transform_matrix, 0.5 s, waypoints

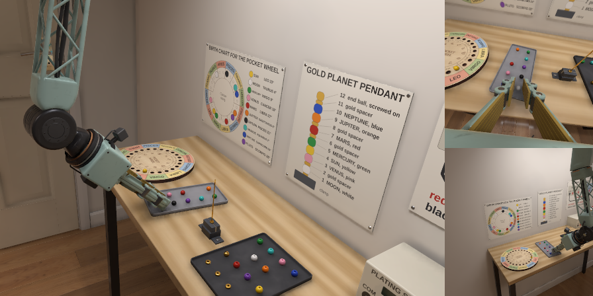R 692 201 34, 71 0 -71, 0 -100 0, 23. Base. Camera 346 -568 564, 52 75 -41, 84 -54 8
matrix: 0.708 -0.004 0.706 0.692 -0.003 -1.000 -0.003 0.201 0.706 0.000 -0.708 0.034; gripper: 0.023
base: 0.000 0.000 0.000

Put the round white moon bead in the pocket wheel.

matrix: 0.704 0.001 0.710 0.692 0.000 -1.000 0.001 0.201 0.710 -0.001 -0.704 0.034; gripper: 0.010
